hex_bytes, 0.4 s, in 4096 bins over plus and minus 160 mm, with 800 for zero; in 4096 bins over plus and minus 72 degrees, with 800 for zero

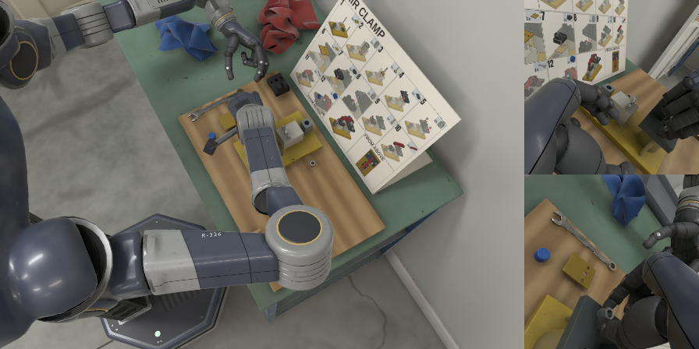R -52 930 503, 19 98 10, -45 0 89, 0, tips 14 36 124, 16 59 126, 7 44 72, -10 40 64, -21 39 57. L -63 910 633, -8 46 -88, -100 0 9, 51, tips 15 -14 124, 23 -79 125, 7 -80 126, -10 -40 65, -21 -39 59. Base. Camera 1049, -2 93 37, 100 2 0

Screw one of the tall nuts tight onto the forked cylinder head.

80D8078028727FF9E9FFF8008008008008008008018037D08027FD7D28058017E27FF7FF80080080080079C800800800800800800800800800800800800800800800800800800
